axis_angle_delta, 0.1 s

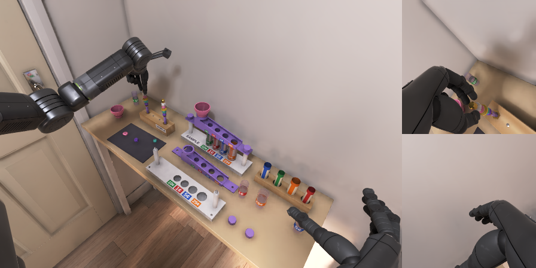R 470 -214 336, 58 76 -29, 81 -53 24, 96, tips 15 -12 123, 21 106 124, 4 106 125, -13 107 122, -28 104 102. L 522 533 163, 1 0 -100, -26 -97 0, 17, tips 15 -31 124, 24 -63 126, 6 -63 125, -10 -40 65, -21 -39 59. Base. Camera 189 -222 659, 47 56 -68, 77 -64 2

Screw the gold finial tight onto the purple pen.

right position: 0.1 -0.1 0.0; rotation: 0.95 -0.12 0.29 0.1
left position: 0.1 -0.2 0.0; rotation: 0.00 0.04 1.00 12.1; gripper: 1.7; thumb: 0.0 0.0 0.0; index: 0.0 0.0 0.0; middle: 0.0 0.0 0.0; ring: 0.0 0.0 0.1; little: 0.0 0.0 0.0
